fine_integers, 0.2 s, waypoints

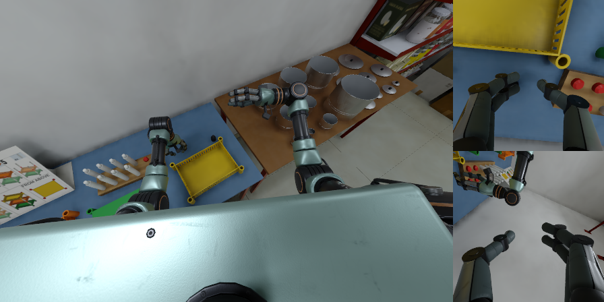R 526 -74 416, -1 100 0, -43 0 90, 44, tips 0 -31 145, 12 30 147, -12 30 147. L 508 216 95, -1 0 -100, -48 88 0, 28, tips 0 23 145, 12 -22 146, -12 -22 146. Base. Camera 116 -7 827, 45 -5 -89, -11 -99 0
52590,-7444,41632,-4542,19847,19795,4353,0,-3100,14529,1152,2959,14682,-1151,2967,14679,50836,21581,9479,7803,-30318,35,2757,0,2275,14496,1151,-2216,14625,-1152,-2169,14634,0,0,0

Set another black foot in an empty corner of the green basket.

52559,-7460,41616,-4460,19823,19748,4358,0,-3111,14525,1152,2970,14676,-1151,2978,14672,57490,20686,8749,8167,-30322,-16,2753,0,2270,14483,1152,-2228,14620,-1152,-2213,14532,-18,-10,-10
